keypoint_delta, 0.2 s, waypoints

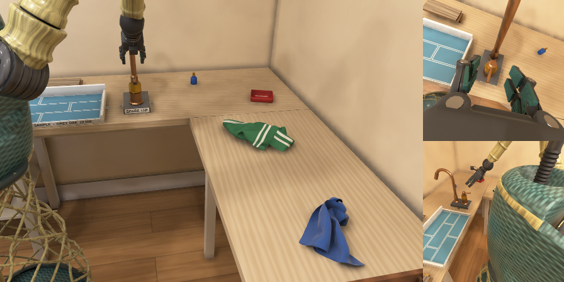R -311 477 1444, -18 75 64, 97 2 25, 61. Base. Camera 1604, 1 52 86, 100 -3 0

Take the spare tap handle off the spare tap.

R489527526510504503512501496 B500500500
